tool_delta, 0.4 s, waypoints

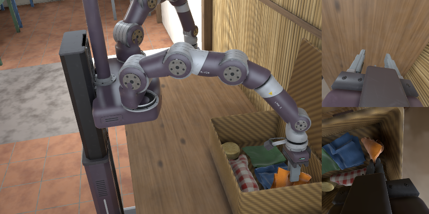R 393 864 837, 3 99 -12, 7 -12 -99, 6. L 105 841 1653, 0 100 -1, 99 0 14, 59. Base. Camera 1011, -4 54 84, 100 8 0

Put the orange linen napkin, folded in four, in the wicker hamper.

R498418557467497500498 L500500500500500500500 B500500500
